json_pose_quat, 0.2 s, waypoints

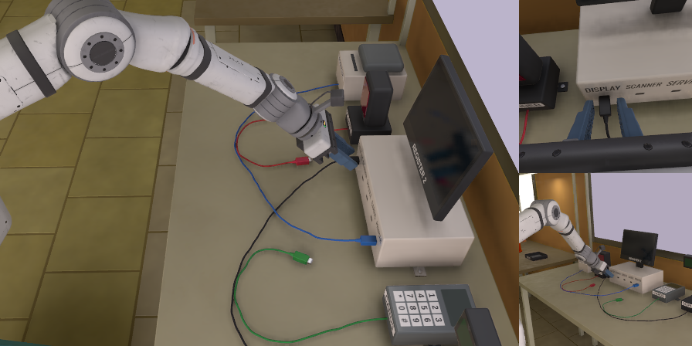R 744 461 54, 70 11 -70, 15 -99 0, 31. Camera 656 -320 814, -9 68 -73, 99 13 0
{"arm": {"position": [0.744, 0.461, 0.054], "rotation": [0.029, -0.920, -0.069, -0.385], "gripper": 0.031}}

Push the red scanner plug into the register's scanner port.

{"arm": {"rotation": [0.028, -0.920, -0.068, -0.385], "gripper": 0.036}}
